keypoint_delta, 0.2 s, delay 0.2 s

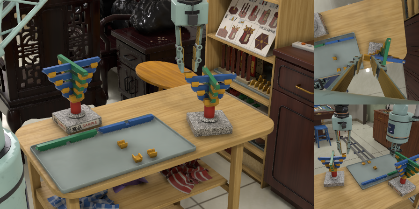R 112 652 1718, 0 100 0, 99 0 17, 36. Base. Camera 923, 0 43 90, 100 1 0

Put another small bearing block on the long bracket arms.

R457482444497501496505500502 B500500500
